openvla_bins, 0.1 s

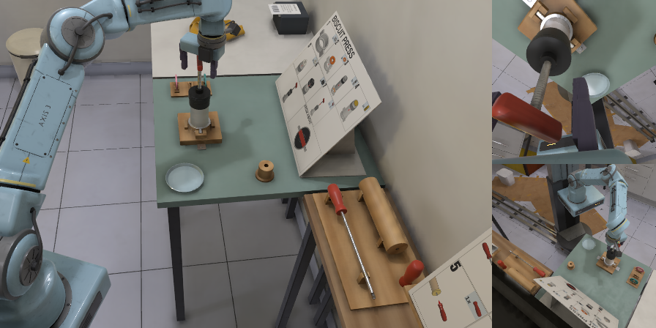R -89 -234 1117, -7 67 74, 92 33 -22, 72. Base. Camera 1690, 8 -67 -74

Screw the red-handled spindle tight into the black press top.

128 123 133 131 98 96 255 128 128 128
